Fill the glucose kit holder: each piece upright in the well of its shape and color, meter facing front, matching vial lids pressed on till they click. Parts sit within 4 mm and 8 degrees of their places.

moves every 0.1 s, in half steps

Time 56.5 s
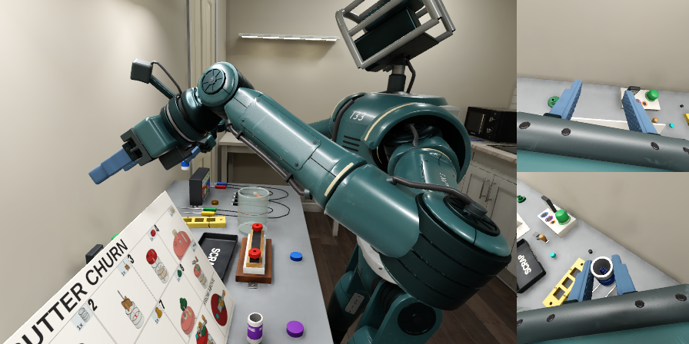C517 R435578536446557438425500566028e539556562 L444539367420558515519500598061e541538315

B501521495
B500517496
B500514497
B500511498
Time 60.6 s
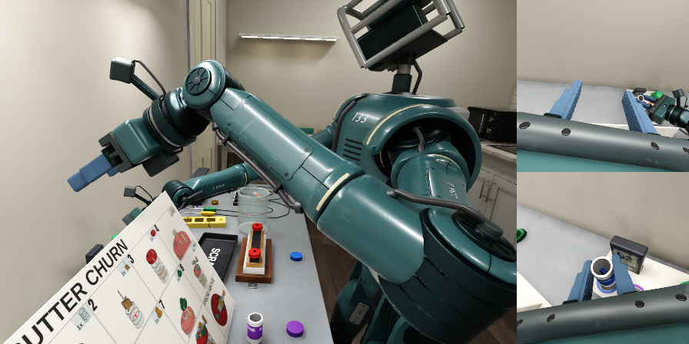C517 R417605413435557450439500580028e512566487 L442538360420558516520500598061e538538307

R500504498
R503508496502500498500
R502510498
R500510498
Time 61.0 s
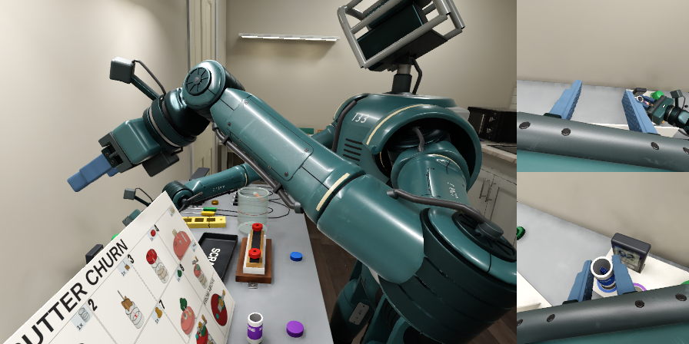C517 R417607413435558451439500580028e512566486 L442538360420558516520500598061e538538307

R500510500
R500510500
R500510500
R500512498
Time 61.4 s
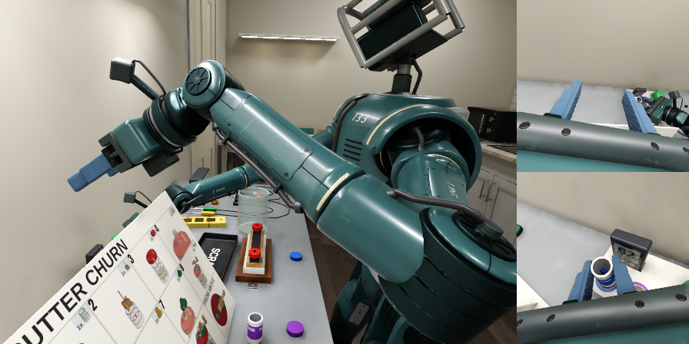C517 R417609413435558451440500580028e512567485 L442538360420558516520500598061e538538307

R500512500
R500512500
R500512500
R500512500
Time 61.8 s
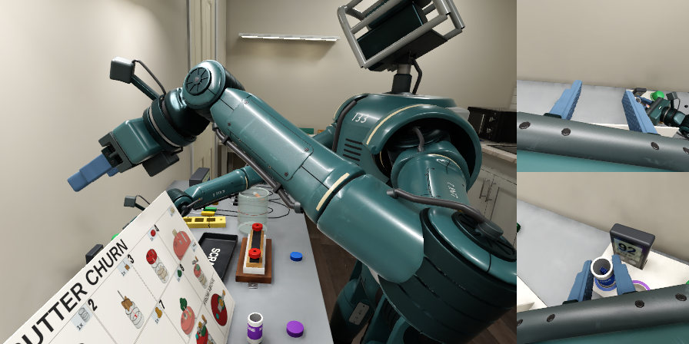C517 R417612413435558451439500580028e513567484 L442538360420558516520500598061e538538307

R500512500
R500512500
R500512500
R500512500
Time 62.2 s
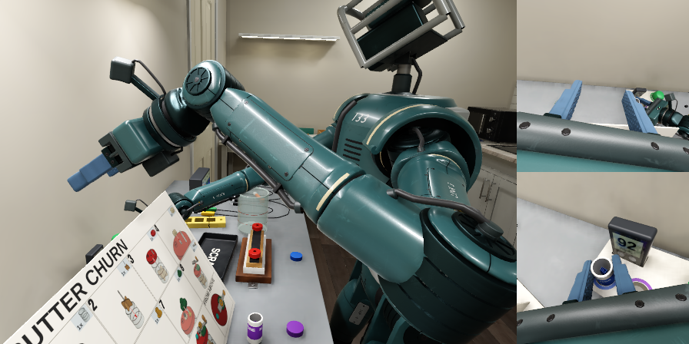C517 R417614413435558451440500580028e513568483 L442538360420558516520500598061e538538307

R500510500
R500508500
hold
hold
hold
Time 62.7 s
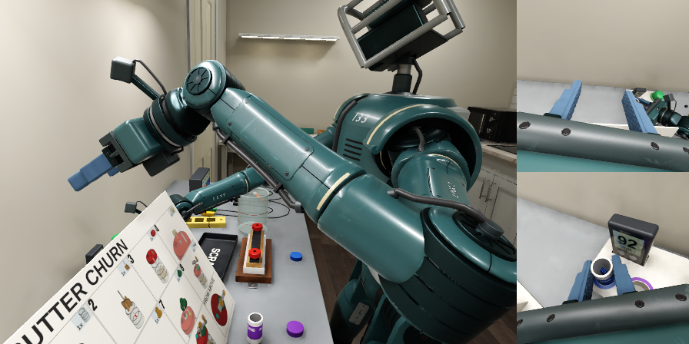C517 R417615413435558451439500580028e513568482 L442538360420557516520500598061e538538307

R500504500500502498510
R500504500500502498508
R500500500
hold
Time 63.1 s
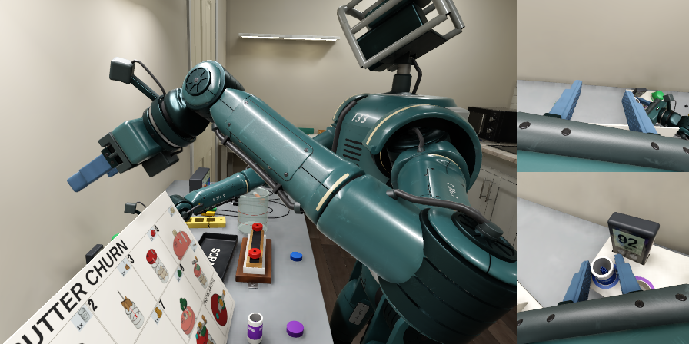C517 R417615413435558451440500580036e513568482 L442539360420558516520500598061e538538307

R503492505
R507486505
R513472509
R518458514500498500503
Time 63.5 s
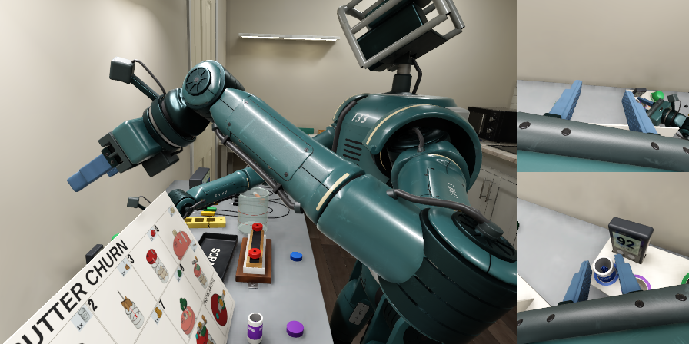C517 R419611414435558451440500580036e513569487 L442538360420558516520500598061e538538307

R528444515500492500500
R540436514498484500507
R559430511498472500500
R577432511498462498507
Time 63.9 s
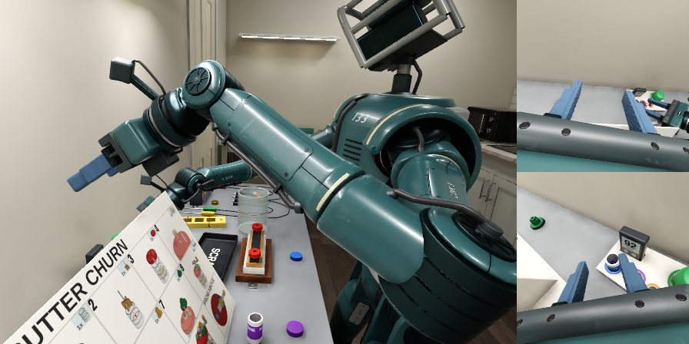C517 R429598417443558442429501571050e513568501 L442538360420558517520500598061e538538307

R597442515498458498500
R612454519498456498505
R621468525500460498500
R625480530502464498504
